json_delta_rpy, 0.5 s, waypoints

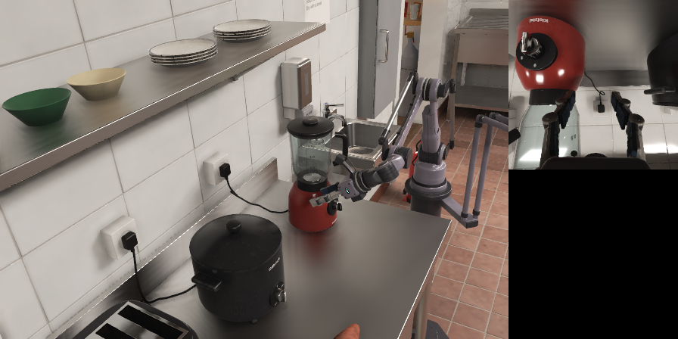R 501 209 1076, 62 -58 -53, 70 71 4, 64. Camera 887 1356 1820, -14 -87 -47, -97 21 -9

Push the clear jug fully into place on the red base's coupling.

{"arm": {"position": {"x": 16.2, "y": -10.5, "z": -2.6}, "rotation": {"roll": -1.9, "pitch": 0.7, "yaw": -0.8}}}
